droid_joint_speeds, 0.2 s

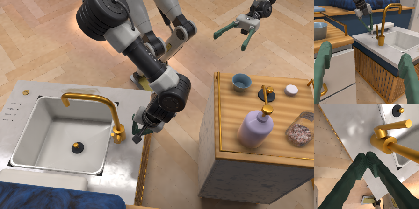R joints 116 33 -124 60 -74 10 -1, 536 -490 323, -35 -20 -91, -78 -47 41, 0. L joints 67 45 -76 96 -6 31 -153, 485 47 433, 15 -99 -7, -98 -14 -14, 124. Torso joints 268. Camera 943 -703 1191, -44 34 -83, 62 78 -1

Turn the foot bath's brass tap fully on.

[-0.08, -0.04, -0.14, -0.53, 0.02, 0.29, -0.58, 1.00, 0.00, 0.00, 0.00, 0.01, 0.00, -0.01, 0.00, 0.00, 0.000]
